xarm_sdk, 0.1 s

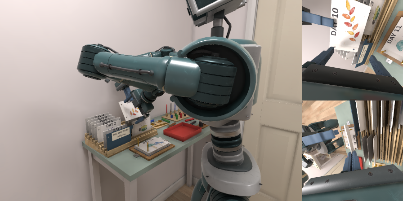R 435 -250 241, -46 21 -86, 78 -38 -50, 2. L 387 -151 204, 69 -34 -64, -58 28 -77, 110. Base. Camera 62 627 452, 27 -93 -23, -96 -28 -1
right.set_servo_cartesian([434.5, -249.8, 241.1, -149.7, 0.3, 64.4])
right.set_gripper_position(15)
left.set_servo_cartesian([387.2, -151.2, 204.4, -129.7, -0.1, -115.8])
left.set_gripper_position(850)
base.move(0.0, 0.0, 0.0)

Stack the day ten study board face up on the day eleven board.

right.set_servo_cartesian([426.7, -234.2, 236.5, -145.1, 0.1, 64.4])
right.set_gripper_position(0)
left.set_servo_cartesian([399.3, -155.7, 208.7, -125.5, 0.1, -115.3])
base.move(-0.2, 0.1, 0.0)
